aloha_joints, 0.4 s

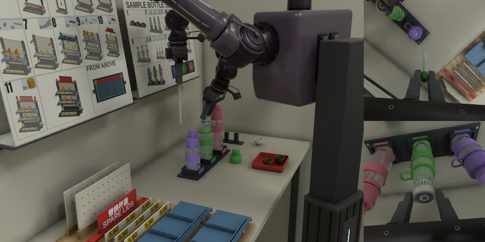R joints 85 20 -95 109 -75 -31 -25, 459 20 215, 40 15 -90, -34 94 0, 40. L joints 146 44 -127 122 -75 34 42, 402 201 392, 0 0 -100, -88 47 0, 11. Torso joints 881. Base. Camera -659 1030 632, 75 -59 -28, -63 -78 -3
[2.548, 0.771, -2.213, 2.134, -1.315, 0.601, 0.731, 0.10, 1.476, 0.353, -1.652, 1.907, -1.310, -0.536, -0.429, 0.36, 0.881, 0.000, 0.000, 0.000]

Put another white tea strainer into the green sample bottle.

[2.548, 0.771, -2.213, 2.134, -1.315, 0.601, 0.731, 0.08, 1.493, 0.344, -1.738, 1.891, -1.220, -0.543, -0.443, 0.32, 0.881, 0.000, 0.000, 0.000]
